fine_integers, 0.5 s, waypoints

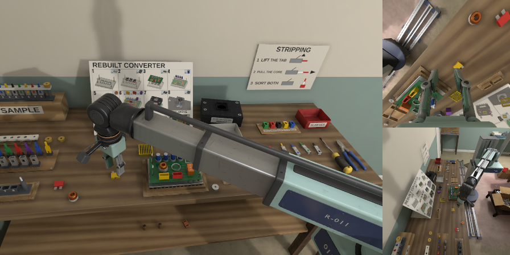R 694 -411 109, 0 0 -100, 73 -68 0, 37. Base. Camera 595 152 753, -18 -74 -64, -98 16 9
69408,-41144,10850,28764,12549,-59,3652,0,0,0

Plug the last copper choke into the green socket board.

83279,-38056,6051,27227,15622,41,3689,15,1,0
